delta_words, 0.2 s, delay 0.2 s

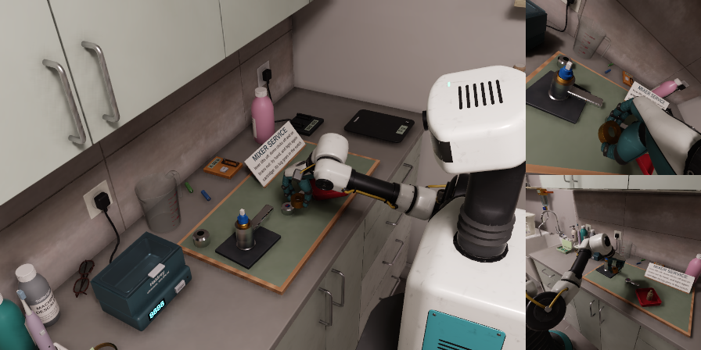R 33 891 1110, 0 100 1, -69 -1 73, 33, tips 15 20 124, 24 69 126, 6 68 125, -10 41 57, -21 41 52. Base. Camera 1022, -4 59 81, 100 7 0

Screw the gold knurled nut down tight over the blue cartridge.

R left 41 up 50 near 15 ccw 15 close 15t502521495i498489497m500492497r500501499l500500500 B500500500
